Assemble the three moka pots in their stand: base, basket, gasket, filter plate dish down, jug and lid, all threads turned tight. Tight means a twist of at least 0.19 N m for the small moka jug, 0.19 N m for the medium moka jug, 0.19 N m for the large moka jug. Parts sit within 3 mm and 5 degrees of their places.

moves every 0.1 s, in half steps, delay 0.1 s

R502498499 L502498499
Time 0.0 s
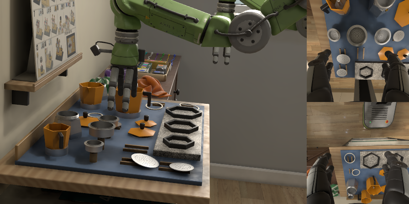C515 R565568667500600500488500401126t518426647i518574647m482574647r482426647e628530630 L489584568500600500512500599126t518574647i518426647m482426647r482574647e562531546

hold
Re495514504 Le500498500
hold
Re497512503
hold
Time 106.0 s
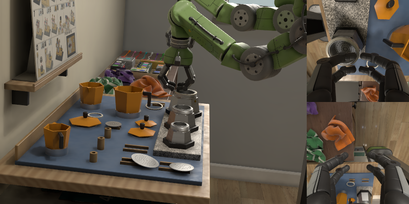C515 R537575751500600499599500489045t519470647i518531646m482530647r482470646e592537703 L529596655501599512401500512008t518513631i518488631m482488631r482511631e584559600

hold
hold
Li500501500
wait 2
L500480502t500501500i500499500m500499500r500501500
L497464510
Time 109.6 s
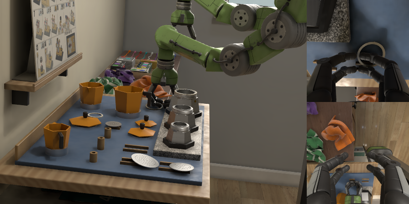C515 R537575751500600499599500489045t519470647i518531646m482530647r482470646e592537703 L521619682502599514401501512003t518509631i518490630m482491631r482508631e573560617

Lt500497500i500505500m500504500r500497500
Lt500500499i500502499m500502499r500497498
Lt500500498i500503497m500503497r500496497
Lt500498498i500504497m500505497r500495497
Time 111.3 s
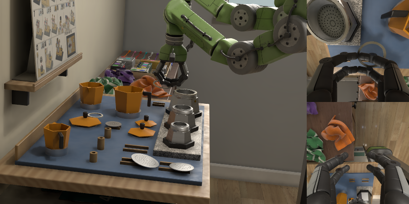C515 R537575751500600499599500489045t519470647i518531646m482530647r482470646e592537703 L527595668501599511401500512000t518508631i518493631m482494631r482506631e577557611

L536474383490500499500
L532488379490500501500
L530500378492500501500
L526508378492500499500
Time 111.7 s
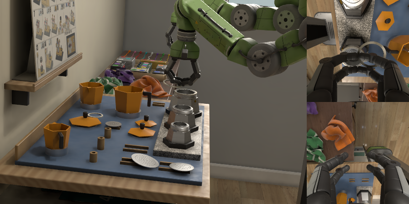C515 R537575751500600499599500489045t519470647i518531646m482530647r482470646e592537703 L534590644500600506401499512000t518508631i518493631m482494631r482506631e588555597

L524510382492500499500
L521512391492500499500
L519516409492500501500
L514520432
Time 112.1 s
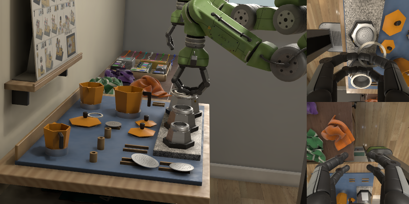C515 R537575751500600499599500489045t519470647i518531646m482530647r482470646e592537703 L538592621500600502401500512000t518508631i518493631m482494631r482506631e601555586

L509524461
L504524483
L502516496
L502508498
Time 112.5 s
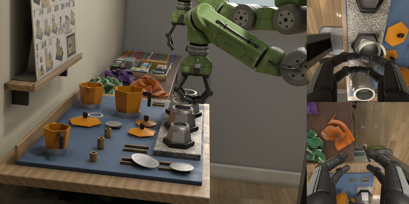C515 R537575751500600499599500489045t519470647i518531646m482530647r482470646e592537703 L540597614500600501401500512000t518508631i518493631m482494631r482506631e607557583

hold
hold
hold
L504500500495500493500
L504502500492500487500
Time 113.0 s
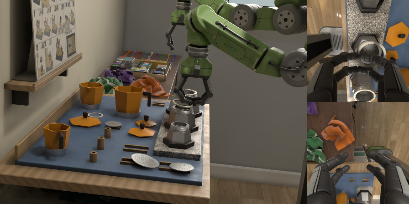C515 R537575751500600499599500489045t519470647i518531646m482530647r482470646e592537703 L540597614500600500401500512000t518508631i518493631m482494631r482506631e607557583

L502504500
L502508498e498492500
L504508498
L504506498
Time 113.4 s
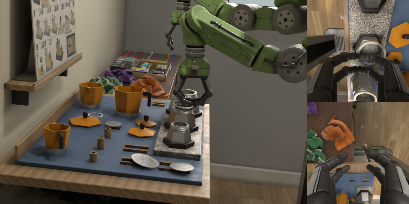C515 R537575751500600499599500489045t519470647i518531646m482530647r482470646e592537703 L540598614506600497401506512000t518508631i518493631m482494631r482506631e604554584

L502504498
hold
hold
hold
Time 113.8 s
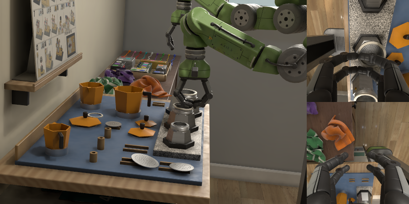C515 R538575751500600499599500489045t519470647i518531646m482530647r482470646e592537703 L540599614506600497401506512000t518508631i518493631m482494631r482506631e605555584

hold
hold
L504502500
hold
hold
